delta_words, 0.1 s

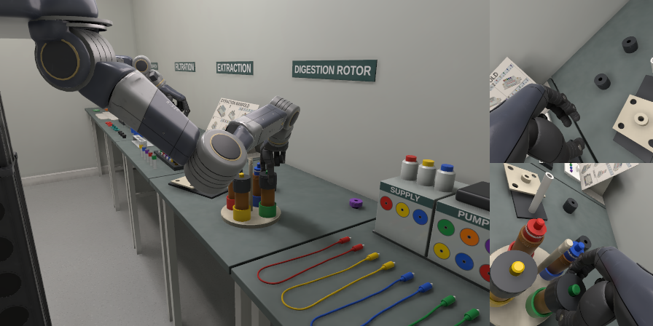R 68 328 947, 1 100 0, -10 0 99, 43, tips 14 18 124, 24 77 125, 6 76 124, -10 40 62, -21 40 56. L -267 213 1311, 0 100 0, -93 0 -36, 23, tips 15 -28 124, 24 -66 125, 6 -66 125, -10 -40 66, -22 -39 60. Base. Camera 1245, 0 29 96, 100 1 0

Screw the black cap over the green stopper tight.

R down 5 away 1 cw 25 close 15t503522496i499487498m500490498r500500497l500500499 L right 1 away 1 close 1t500500500i500501500m500500500r500500500l500500500 B500500500
